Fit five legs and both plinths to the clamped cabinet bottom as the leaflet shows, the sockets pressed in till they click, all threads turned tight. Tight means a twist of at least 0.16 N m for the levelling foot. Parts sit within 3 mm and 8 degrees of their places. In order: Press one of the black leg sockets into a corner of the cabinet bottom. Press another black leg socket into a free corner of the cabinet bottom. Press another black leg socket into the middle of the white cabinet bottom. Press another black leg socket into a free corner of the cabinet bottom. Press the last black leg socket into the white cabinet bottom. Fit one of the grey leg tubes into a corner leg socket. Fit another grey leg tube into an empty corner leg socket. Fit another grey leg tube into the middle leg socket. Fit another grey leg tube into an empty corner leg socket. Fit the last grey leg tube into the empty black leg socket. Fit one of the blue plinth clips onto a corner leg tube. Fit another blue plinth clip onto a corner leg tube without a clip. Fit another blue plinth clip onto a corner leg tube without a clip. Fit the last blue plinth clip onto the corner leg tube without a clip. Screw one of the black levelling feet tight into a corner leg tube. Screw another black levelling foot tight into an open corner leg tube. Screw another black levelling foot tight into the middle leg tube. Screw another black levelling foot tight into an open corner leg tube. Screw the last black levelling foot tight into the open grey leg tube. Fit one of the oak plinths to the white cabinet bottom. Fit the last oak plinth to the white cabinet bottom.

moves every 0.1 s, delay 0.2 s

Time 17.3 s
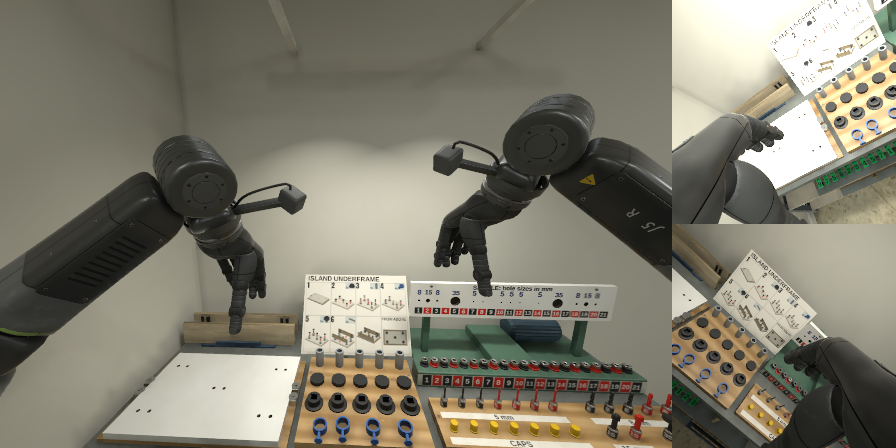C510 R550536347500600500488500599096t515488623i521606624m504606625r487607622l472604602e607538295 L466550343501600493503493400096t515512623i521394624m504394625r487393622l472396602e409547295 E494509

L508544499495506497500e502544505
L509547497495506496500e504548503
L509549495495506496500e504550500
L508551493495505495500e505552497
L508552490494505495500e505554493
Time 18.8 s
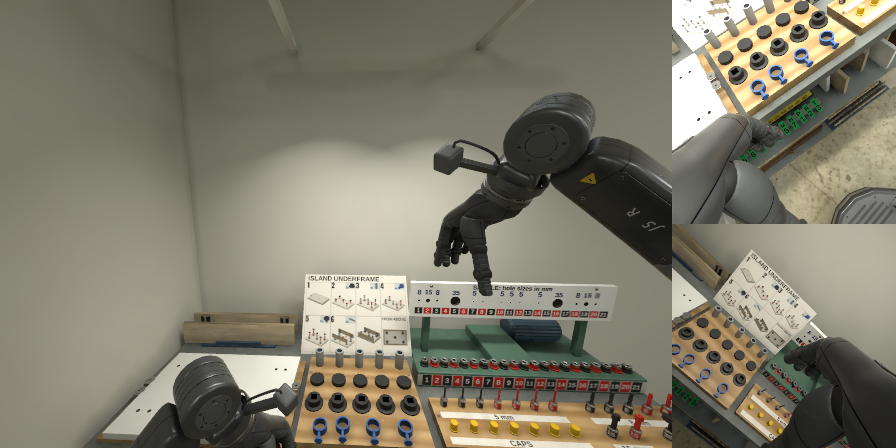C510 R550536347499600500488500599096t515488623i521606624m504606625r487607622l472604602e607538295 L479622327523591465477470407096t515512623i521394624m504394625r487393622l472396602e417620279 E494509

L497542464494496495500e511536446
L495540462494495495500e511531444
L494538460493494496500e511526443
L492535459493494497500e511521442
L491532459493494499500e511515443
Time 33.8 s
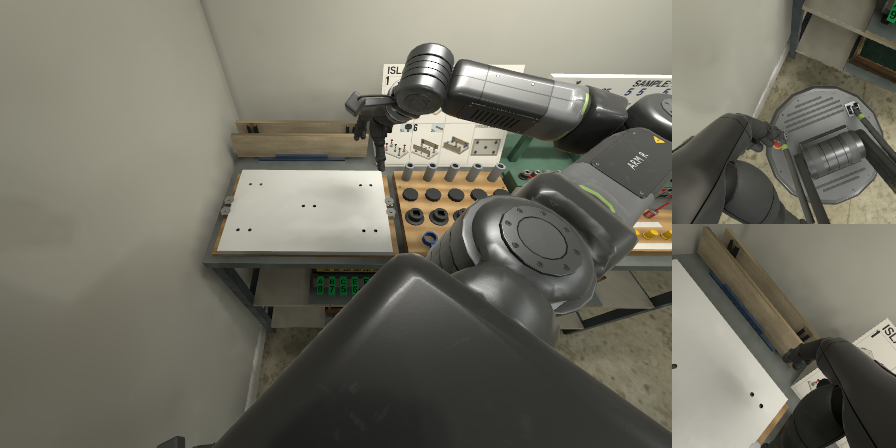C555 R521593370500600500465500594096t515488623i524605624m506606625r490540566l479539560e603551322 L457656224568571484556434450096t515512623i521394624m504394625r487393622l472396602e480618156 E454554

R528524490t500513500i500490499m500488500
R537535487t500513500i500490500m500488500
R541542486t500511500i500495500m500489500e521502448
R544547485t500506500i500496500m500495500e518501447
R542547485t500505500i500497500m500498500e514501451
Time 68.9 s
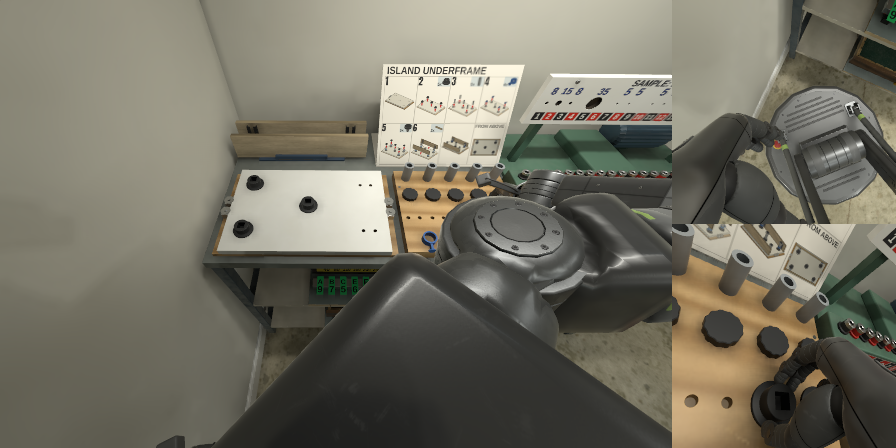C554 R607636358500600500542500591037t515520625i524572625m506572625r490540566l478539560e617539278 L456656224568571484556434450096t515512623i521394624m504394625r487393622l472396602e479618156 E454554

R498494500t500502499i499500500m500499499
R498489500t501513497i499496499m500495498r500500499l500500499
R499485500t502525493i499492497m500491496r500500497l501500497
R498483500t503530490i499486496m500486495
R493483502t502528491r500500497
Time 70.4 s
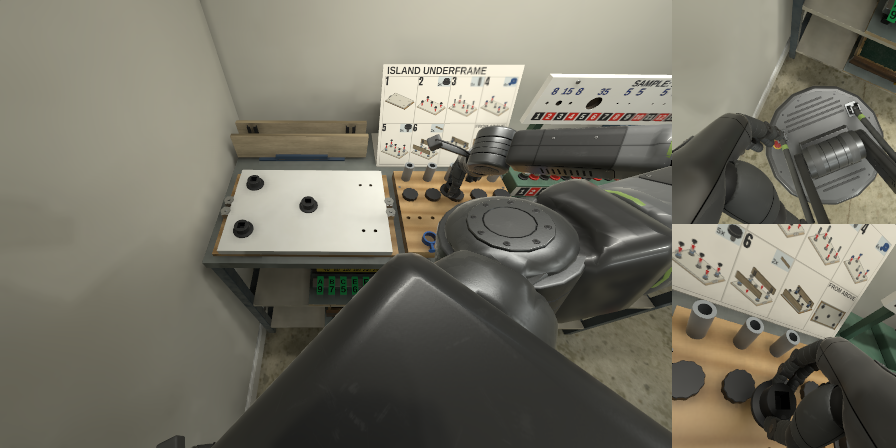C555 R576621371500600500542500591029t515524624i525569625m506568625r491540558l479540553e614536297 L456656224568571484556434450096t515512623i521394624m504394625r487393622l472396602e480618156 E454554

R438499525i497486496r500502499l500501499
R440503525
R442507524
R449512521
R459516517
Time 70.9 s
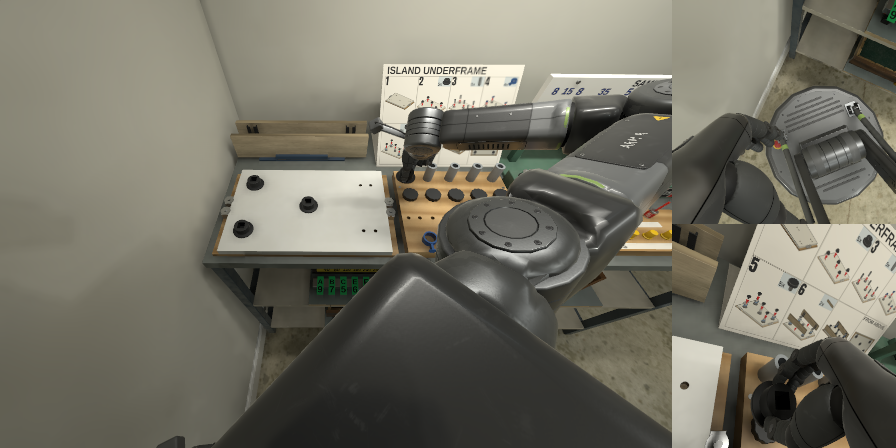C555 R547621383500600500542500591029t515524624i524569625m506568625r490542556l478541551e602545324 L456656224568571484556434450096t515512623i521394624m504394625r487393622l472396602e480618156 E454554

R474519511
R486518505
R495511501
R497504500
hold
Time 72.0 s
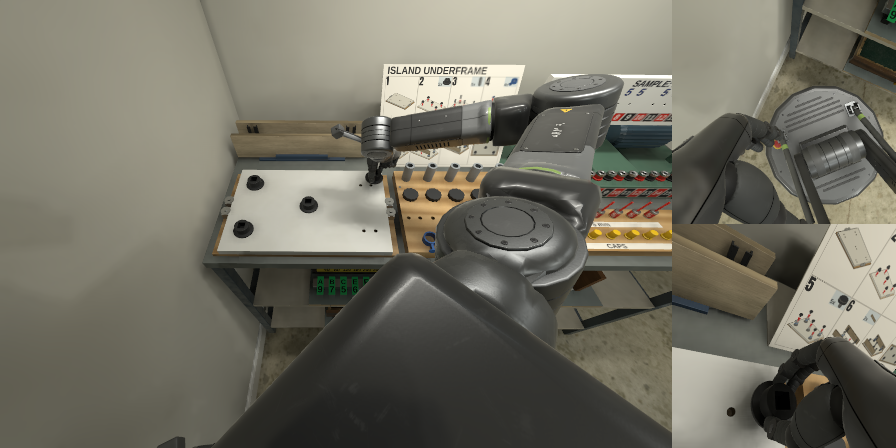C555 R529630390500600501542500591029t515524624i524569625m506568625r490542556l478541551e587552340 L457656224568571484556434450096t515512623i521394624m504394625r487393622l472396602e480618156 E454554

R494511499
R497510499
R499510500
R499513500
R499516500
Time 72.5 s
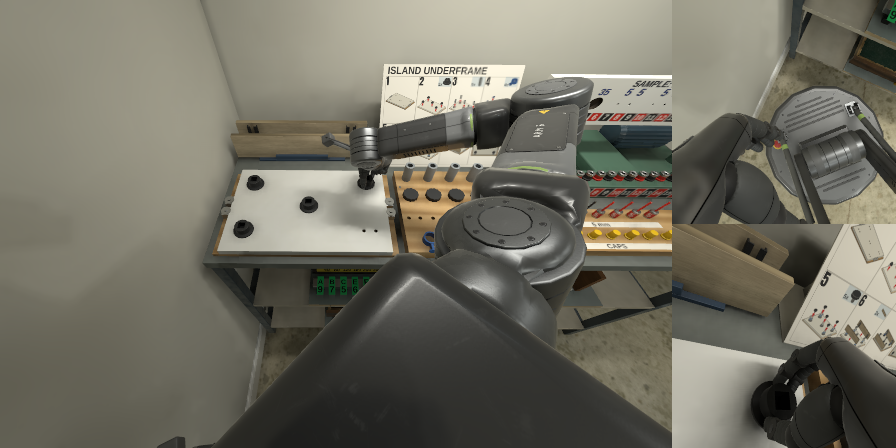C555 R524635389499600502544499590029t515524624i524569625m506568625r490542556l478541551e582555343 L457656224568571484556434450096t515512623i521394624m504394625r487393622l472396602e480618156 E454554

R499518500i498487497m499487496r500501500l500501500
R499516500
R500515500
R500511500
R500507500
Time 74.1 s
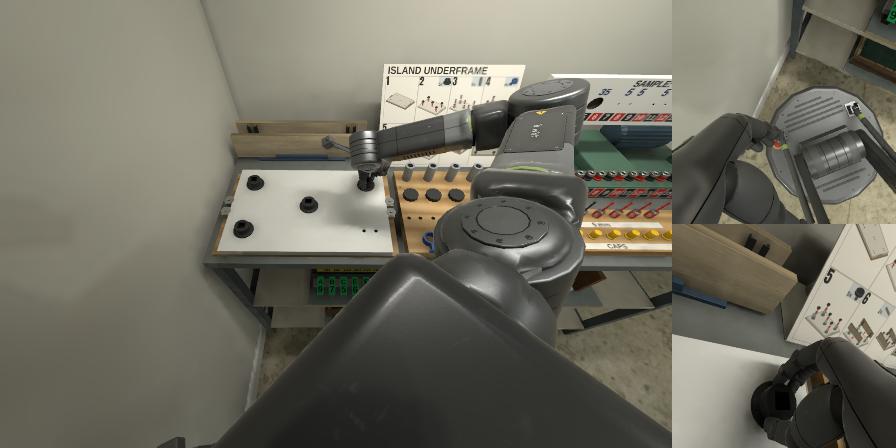C555 R524636389499600502543499590030t515524624i524569626m505568626r490543556l478542551e582555343 L457656224568571484556434450096t515512623i521394624m504394625r487393622l472396602e480618155 E454554

R499492499t500499500i500502500m500502500
R499483499t500498500i500503500m500503500
R502476499t500493500i500508500m500508500r500500503l501498502
R508474497500502500500t500490500i500510500m501511500r500499504l500499503
R521476493500503500500r500497505l501498506
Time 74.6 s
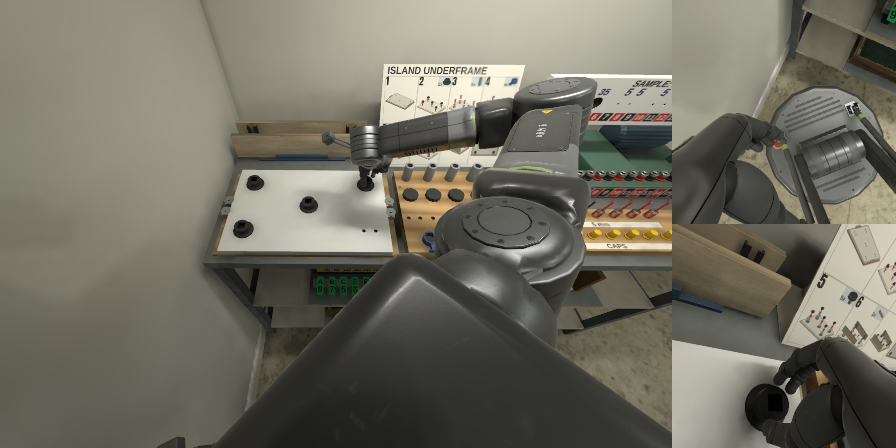C555 R524632389499600502544499590037t515520624i524573626m505572626r490543556l478542551e583555343 L457656224568571484556434450096t515512623i521394624m504394625r487393622l472396602e480618155 E454554

R536478488499506500500r500498505l500499503
R549483485499507500500r500500504l501498503e537485465
R557488482499509500500r500501503l501499503e539486458
R561494480499509500500r500500502e537487453
R562496480499509500500r500500502l500500502
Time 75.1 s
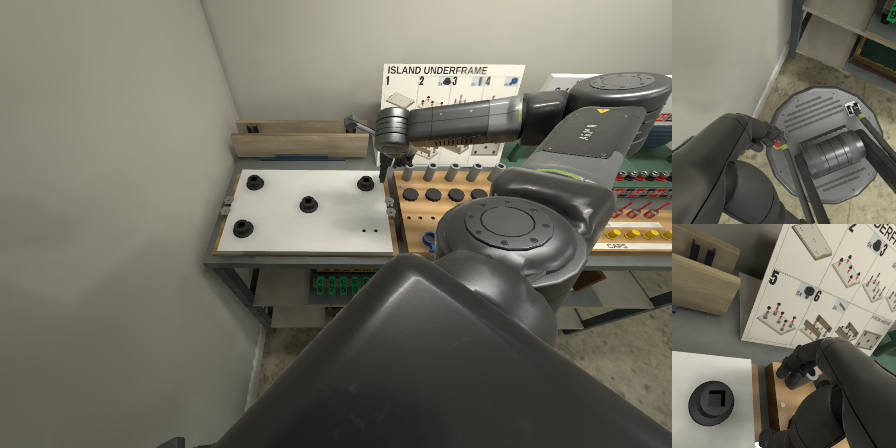C555 R540621384499600502551499586056t515511624i524582626m506582626r490541563l479539557e594548333 L457656224569571484556434450096t515512623i521394624m504394625r487393622l472396602e480618155 E454554

R562501480499509499500
R563501480500510499500r500499501l500500501
R562503480500509499500r500499501e519487452
R562504480499509499500
R562506481499509500500
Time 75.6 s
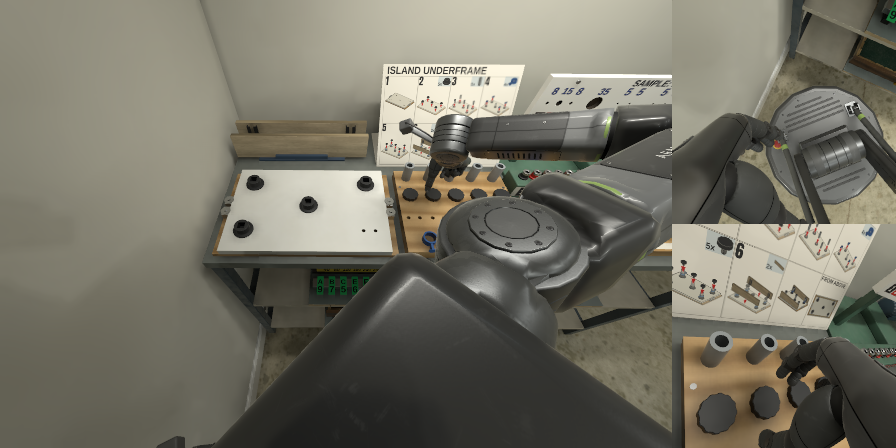C555 R571621375499600501564500577056t515511624i524582626m506582626r490540566l479539559e609541311 L456656224569571484556434450096t515512623i521394624m504394625r487393622l472396602e480618156 E454554

R562507480499510500500
R562508481500510499500
R562509480500510499500e505494466
R558509482500509499500
R553510483500508500500
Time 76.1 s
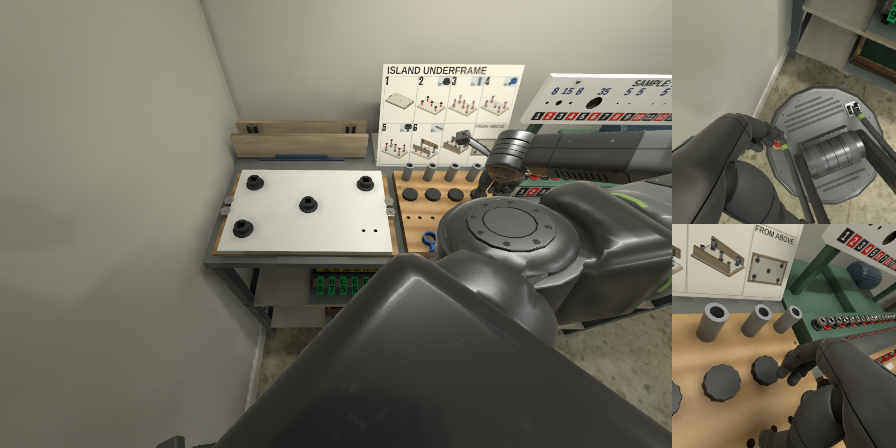C555 R602625365499600500575500566056t515511624i524582626m506582626r490540566l479539560e615535291 L456656224568571484556434450096t515512623i521394624m504394625r487393622l472396602e480618156 E454554

R542509487500506500500
R529508491500504499500
R516506495500503499500
hold
R500500499
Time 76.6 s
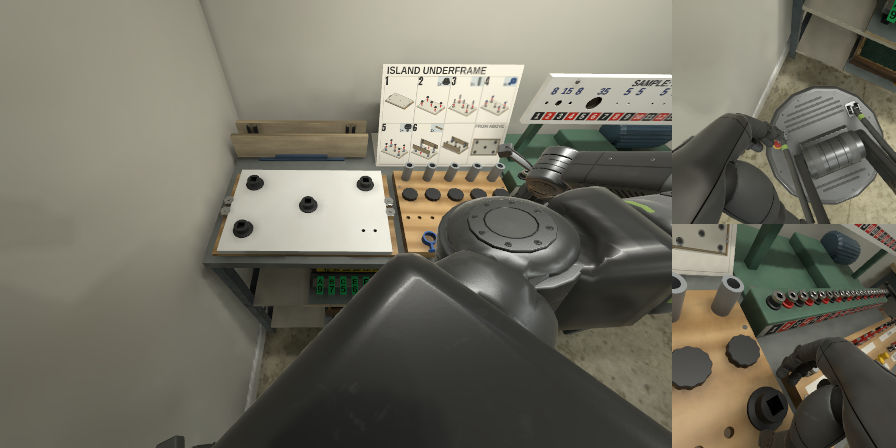C554 R623630359500600500581500558056t515511624i524582626m506582626r490540566l479539560e616534282 L456656224568571484556434450096t515512623i521394624m504394625r487393622l472396602e479618156 E454554

hold
hold
R499504499t500503500i500497500m500497500
R499509499t500505500i500495500m500494500
R498513500
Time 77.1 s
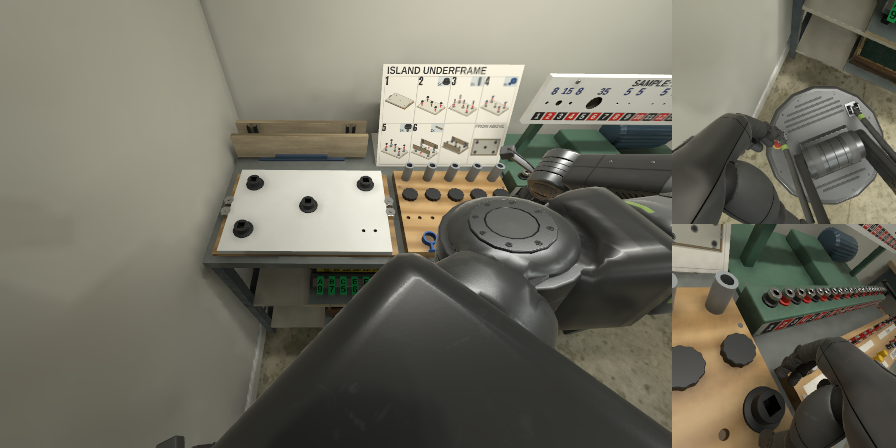C555 R624631358500600500582500557056t515511624i524582626m506582626r490540566l479539560e616535282 L456656224569571484556434450096t515512623i521394624m504394625r487393622l472396602e479618156 E454554

R498512500499500500500t500505500i500494500m500494500
R498507500t500504500i500494500m500494500
R499502500t500504500i500494500m500494500
R499499500500499500500t500504500i500493500m500494500
Rt500504500i500493500m500494500
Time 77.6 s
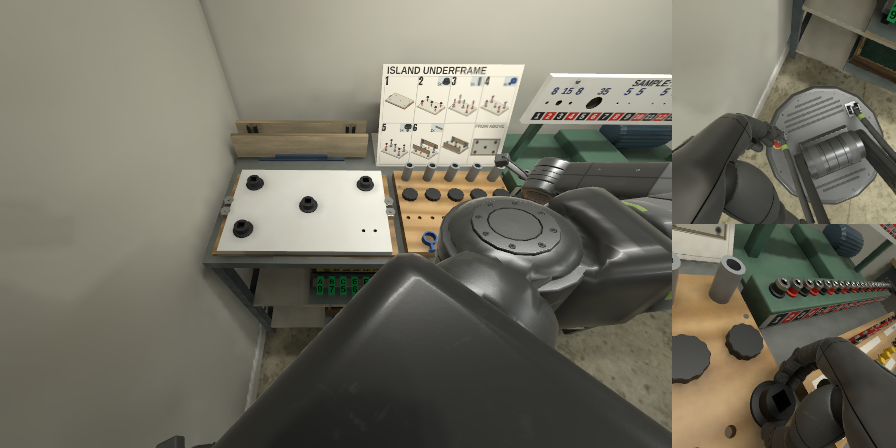C555 R624636358500600499582501557040t515517624i524573626m506573626r490540566l479539560e616538284 L456656224568571484556434450096t515512623i521394624m504394625r487393622l472396602e479618156 E454554

R499499500500499499500t500505500i500493500m500494500
R499498500t500501500i500497499m500498499
R498494500500499500500t501512498i499494498m500495497r500500498l500500499
R498489500t502523494i498489496m500490495r500500497l500500497
R498485500t503530491i498486496m500487495l501500497
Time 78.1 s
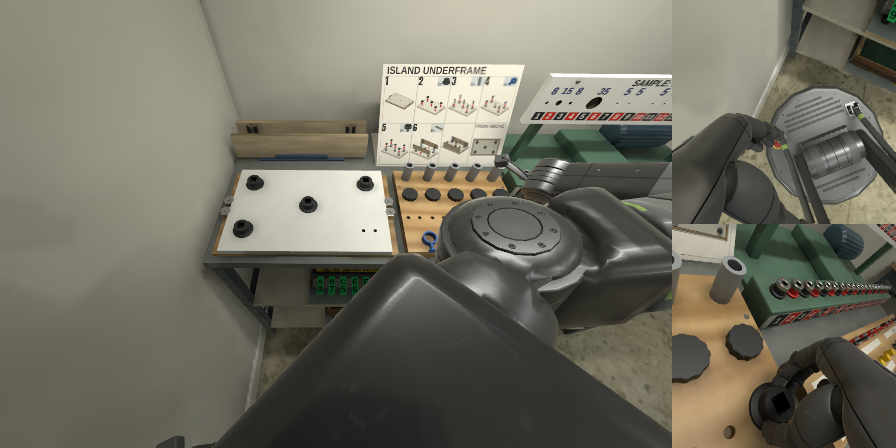C555 R624636358500600499581500558033t515519625i524567626m506567626r490540566l479539560e616538284 L456656224568571484556434450096t515512623i521394624m504394625r487393622l472396602e479618156 E454554

R497483500r500500497
R491485500500503500500t503529491i498485495m499486495r500500497l501501497
R482488500500506500500i497484495
R466492500500510500500r500500497
R453493500500512500500r500500497l500500498
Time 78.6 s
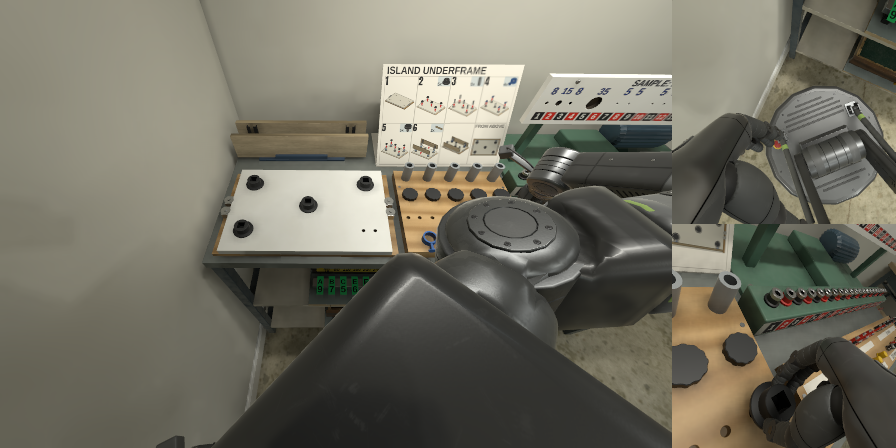C554 R623629358500600499582500557029t515522624i525567625m506567625r490540562l479539555e616534282 L456656224568571484556434450096t515512623i521394624m504394625r487393622l472396602e479618156 E454554

R440494499500513500500e499513523
R433494498500512500500e497517531
R430496496500510500500t502529491r499501498l500501498
R430497494500507500500
R430498492
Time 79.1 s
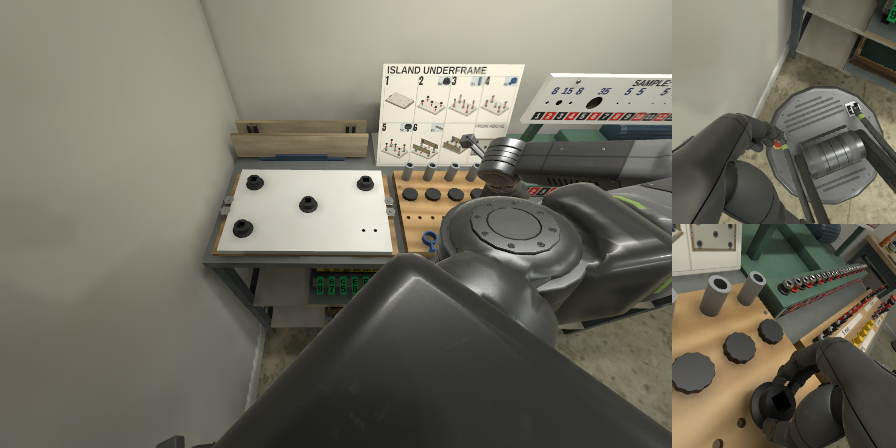C555 R597627357500600500592500540029t515522624i524567625m505566625r491540558l479540553e615538291 L456656224568571484556434450096t515512623i521394624m504394625r487393622l472396602e480619156 E454554

R430498491
R429499490499498500500r500502499l500501499
R430500489499495500500
R431501487499492500500
R431502486500490500500
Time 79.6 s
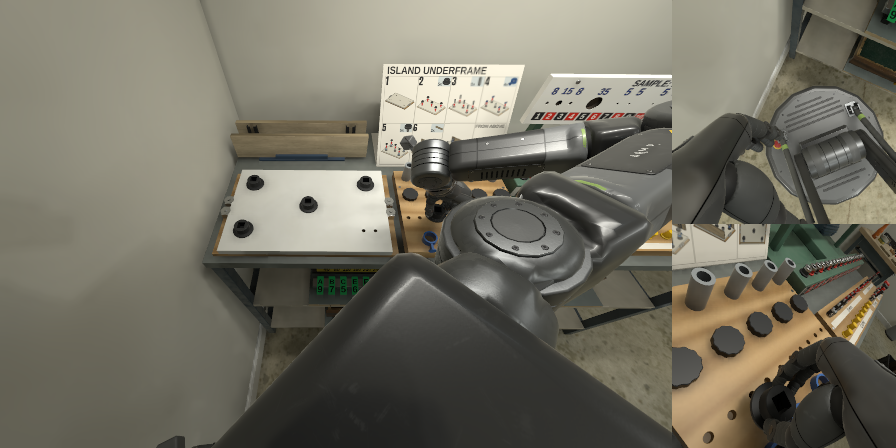C555 R564626353500600500593500537029t514522624i524566625m505566625r490542556l478541551e607545315 L456656224568571484556434450096t515512623i521394624m504394625r487393622l472396602e480618156 E454554

R437503486500488500500
R445504487500487500500
R460505489499489500500
R473506492499492500500
R486504496
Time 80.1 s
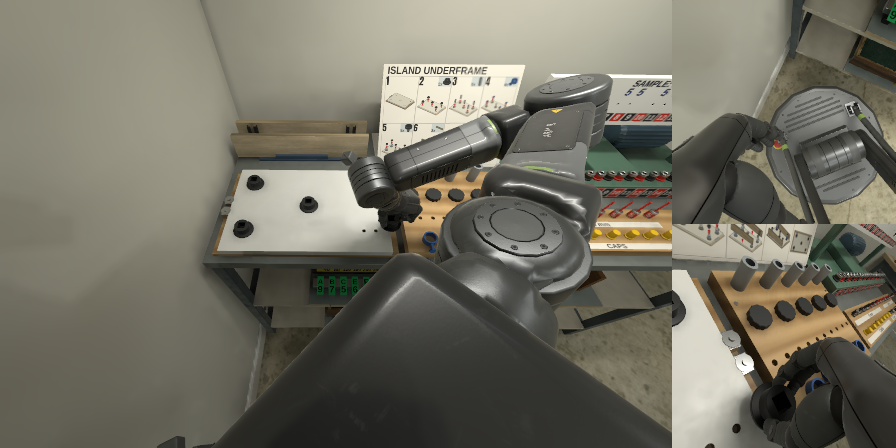C555 R535628346500600500585500553029t514522624i524566625m505566625r490542556l478542551e586553341 L457656224568571484556434450096t515512623i521394624m504394625r487393622l472396602e480618156 E454554

R494502498500498501500
hold
R499499500
hold
R495500502
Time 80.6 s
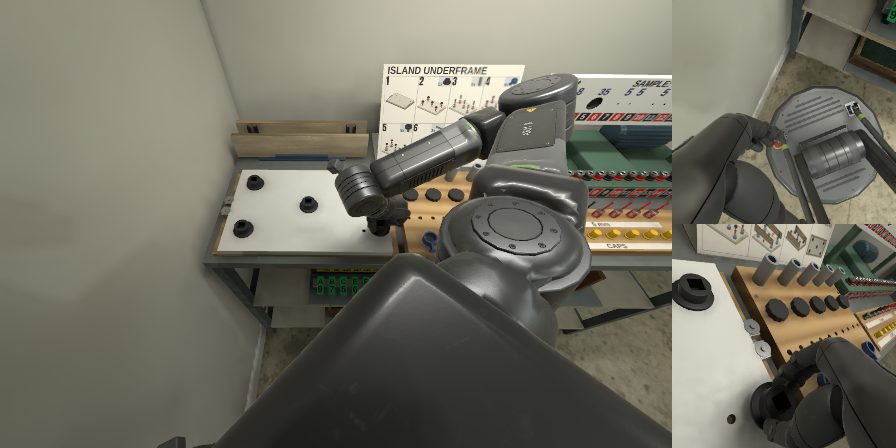C555 R530630344500600500582500558029t514522624i524566625m505566625r490542556l478542551e579555345 L457656224568571484556434450096t515512623i521394624m504394625r487393622l472396602e480618156 E454554

R488503505501501501500e489499507
R484506506
R486509506
R491511503
R496511501
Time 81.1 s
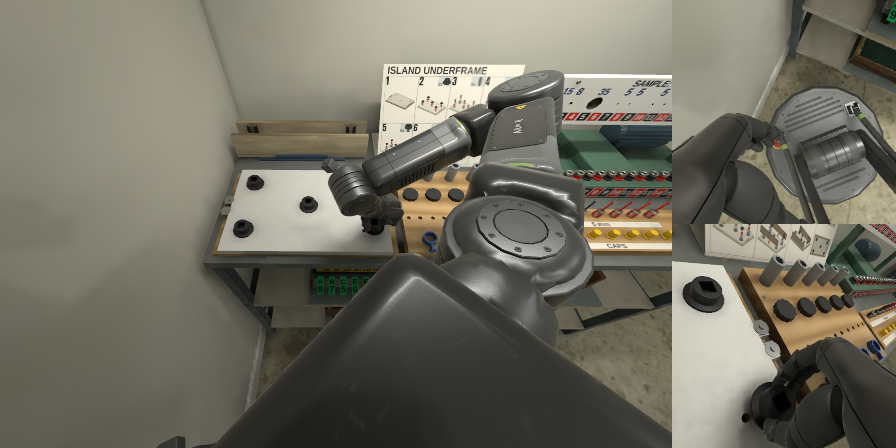C555 R526631346499600501582501557029t514522624i524566625m505566625r490542556l478542551e576555347 L457656224569571484556434450096t515512623i521394624m504394625r487393622l472396602e480618156 E454554

R498510500
R499510500
R499512500
R499514500
R499513500
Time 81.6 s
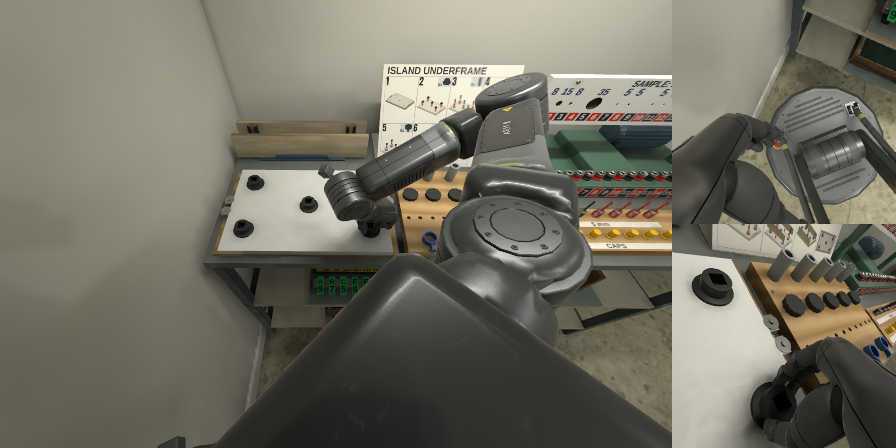C554 R525636347499600501582501557029t514522624i524566625m505566625r490542556l478542551e572557349 L457656224568571484556434450096t515512623i521394624m504394625r487393622l472396602e480618156 E454554

R499512500
R499510500
R499507500
R499503500
R499498500
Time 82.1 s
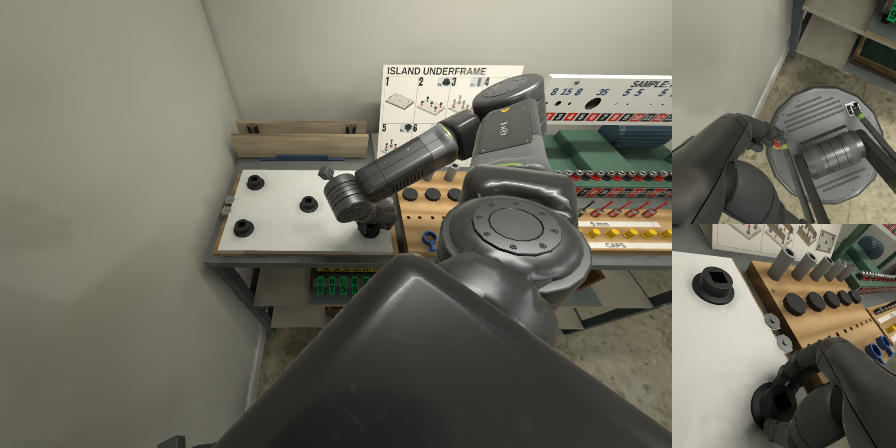C554 R525636348499600502582500557029t514522624i524566625m505566625r490542556l478542551e572557350 L457656225569571484556434450096t515512623i521394624m504394625r487393622l472396602e480618157 E454554

R499496500
hold
hold
R499496500t502522494i499488497m501489496
Rt501508499i500496499m500496499
Rt500499500i500501500m500501500
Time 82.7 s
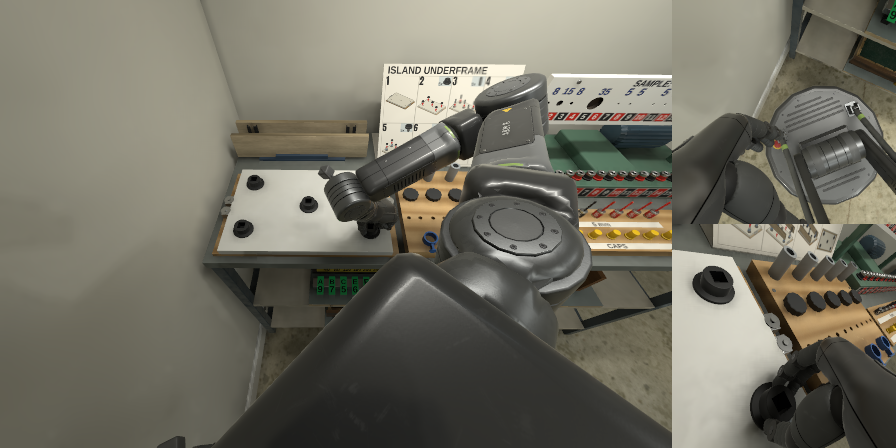C555 R525636347499600500582501557029t514522624i524566626m505567625r490542556l478542551e572557349 L457656224568571484556434450096t515512623i521394624m504394625r487393622l472396602e480618156 E454554

R498495500m499501500
R498489500t500499500i499502500m500502500
R499484501t500498500i499502500m500502500
R501483504500498500500t500495499i500507499m500506499r500499501l500499501
R504487510500495500500t500494500i500509500m501509500r500497503l501497503
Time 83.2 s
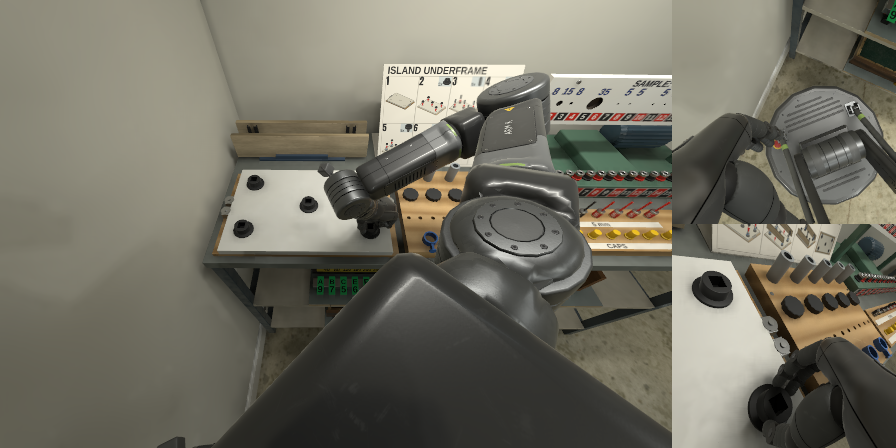C555 R525633347498600501582501557034t514520625i524569626m505569626r490542556l478542551e573557349 L457656224568571484556434450096t515512623i521394624m504394625r487393622l472396602e480618156 E454554

R509489521500489500500t500497500m501507500r500498506l500499504
R515489532500483500500t501499500m501504500l500499503
R521488543500477499500t501501500l500500506
R526488550501472499500r500500502l501499504
R530489553501468499500r500500502l501500504
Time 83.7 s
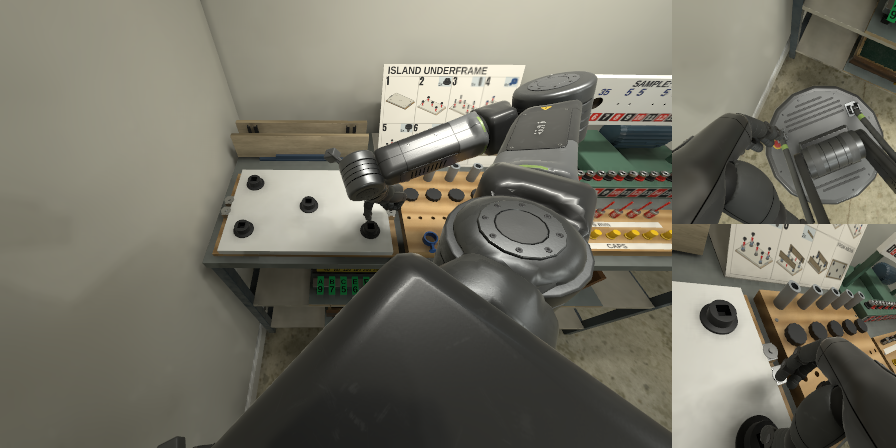C555 R529627356498600500571501570048t515515624i523578626m506578626r490540562l478540555e583553343 L457656224569571484556434450096t515512623i521394624m504394625r487393622l472396602e480618156 E454554

R532489555501465499500r500500502e543493452
R533490553500464499500r500500502
R534492552500463500500r500500502
R533494546501466500500
R530495539501469500500
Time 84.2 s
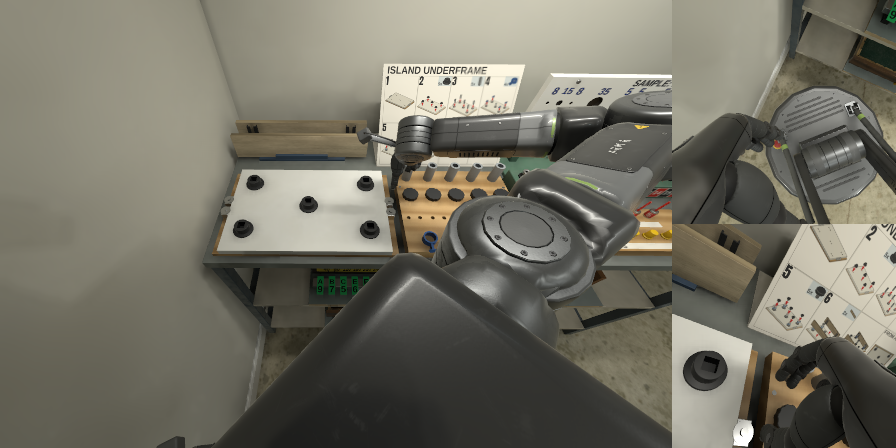C555 R544622382500600499524501597047t515516624i523578626m506578625r490540565l479539559e602549323 L457656224569571484556434450096t515512623i521394624m504394625r487393622l472396602e480618156 E454554

R522498528501477500500
R514501518501484500500
R506502509501492500500
hold
hold
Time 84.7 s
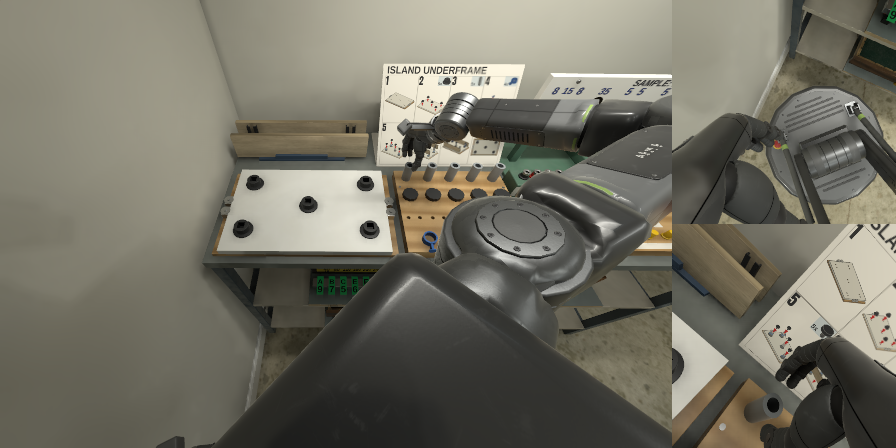C555 R556622396501600500483500599047t515516624i523578626m506578625r490540566l479539559e607545316 L456656224569571484556434450096t515512623i521394624m504394625r487393622l472396602e480618156 E454554

hold
hold
R499506499t500503500i500497500m500497500
R498513499500500501500t500505500i500494500m500495500
R498517499t500505500m500495500e498505504
R498516500t500504500i500494500m500495500e498506504
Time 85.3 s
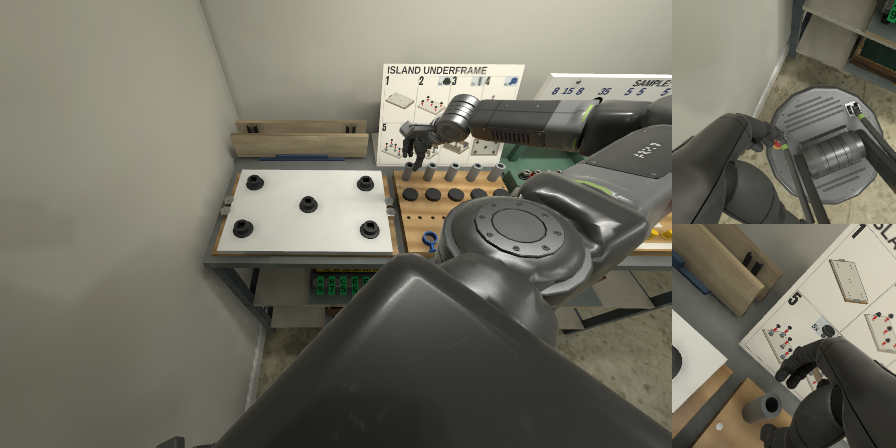C555 R556623397500600500483500598045t515517624i523576626m506577625r490540566l479539559e607545316 L457656224568571484556434450096t515512623i521394624m504394625r487393622l472396602e480618156 E454554

R499510500t500504500i500494500m500495500
Rt500504500i500494500m500495500
Rt500504500i500494500m500495500
Rt500504500i500494500m500495500
R498499500500499500500t500504500i500494500m500495500
